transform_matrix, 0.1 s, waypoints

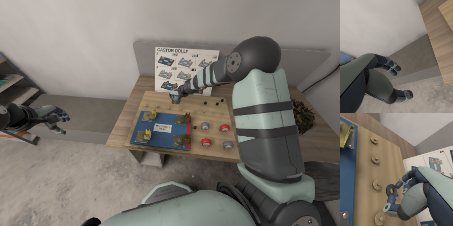R 593 -151 80, -1 0 -100, 90 44 -1, 11, tips 14 23 90, 14 55 91, 5 37 57, -8 35 50. L 417 302 251, 0 0 -100, -98 -18 0, 45, tips 12 -10 105, 19 -68 105, 5 -68 106, -8 -34 55. Base. Camera 127 -16 594, 60 -14 -79, -22 -97 0
right matrix: -0.442 0.897 -0.008 0.593 0.897 0.442 0.003 -0.151 0.006 -0.006 -1.000 0.080; gripper: 0.011; thumb: 0.014 0.023 0.090; index: 0.014 0.055 0.091; middle: 0.005 0.037 0.057; ring: -0.008 0.035 0.050
left matrix: 0.177 -0.984 0.000 0.417 -0.984 -0.177 -0.003 0.302 0.003 0.000 -1.000 0.251; gripper: 0.045; thumb: 0.012 -0.010 0.105; index: 0.019 -0.068 0.105; middle: 0.005 -0.068 0.106; ring: -0.008 -0.034 0.055
base: 0.000 0.000 0.000

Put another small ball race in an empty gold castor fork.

right matrix: -0.621 0.784 -0.007 0.583 0.784 0.621 0.004 -0.097 0.008 -0.003 -1.000 0.090; gripper: 0.008; thumb: 0.015 0.024 0.089; index: 0.015 0.053 0.090; middle: 0.005 0.037 0.056
left matrix: 0.183 -0.983 0.001 0.417 -0.983 -0.183 -0.001 0.302 0.001 -0.001 -1.000 0.251; index: 0.019 -0.069 0.105
base: 0.000 0.000 -0.001
